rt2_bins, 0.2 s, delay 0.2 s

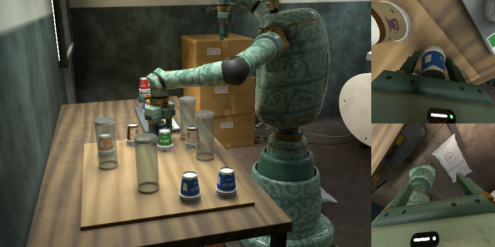R 350 -263 327, 0 0 -100, 0 -100 0, 110. L 460 466 32, 0 1 -100, -49 -87 -1, 69. Base. Camera 22 1720 519, 25 -92 -31, -97 -26 -2

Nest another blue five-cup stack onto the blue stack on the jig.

0 128 128 128 128 128 128 0 128 128 128 128 128 128 131 128 128 128
